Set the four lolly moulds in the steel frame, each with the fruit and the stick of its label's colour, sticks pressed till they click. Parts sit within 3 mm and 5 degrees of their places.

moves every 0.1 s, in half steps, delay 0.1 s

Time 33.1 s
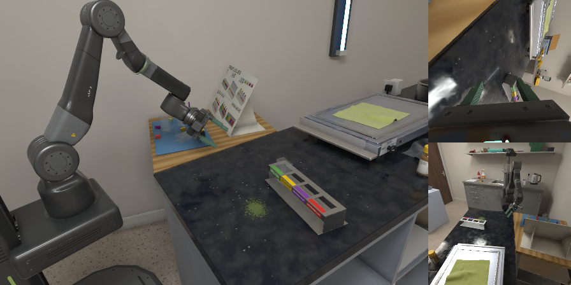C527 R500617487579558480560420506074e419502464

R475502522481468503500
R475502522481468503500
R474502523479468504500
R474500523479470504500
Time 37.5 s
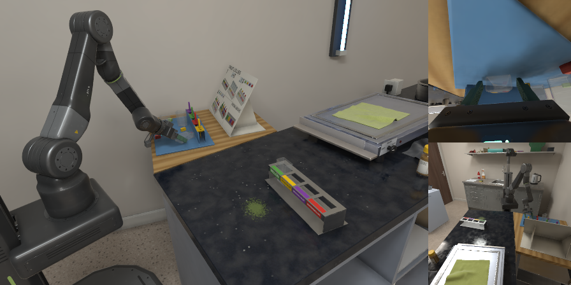C527 R451637536550568553428500569074e401507486

hold
R499498498500500500460
R499498498500500500460
R499498498500500500460
R499498498500500500460
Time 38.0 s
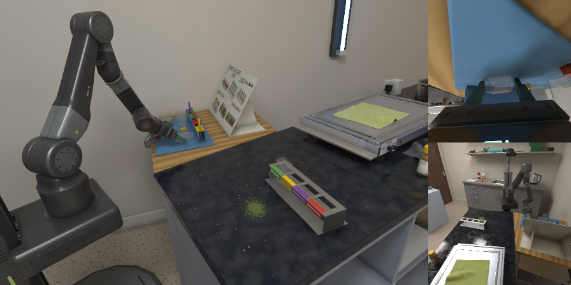C527 R451638536550568553428500569054e401508487

R499498498500500500490
R499498498502500499490
R499498498502500499490
hold
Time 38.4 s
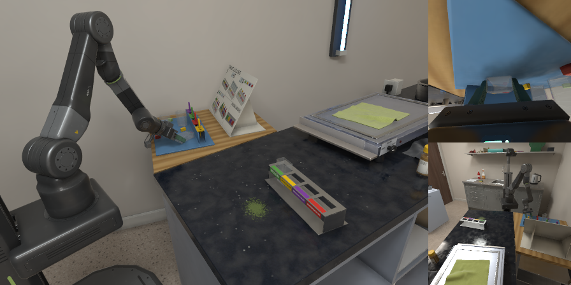C527 R451638536551567554428500569053e401508487

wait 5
R503498496
hold
hold
hold
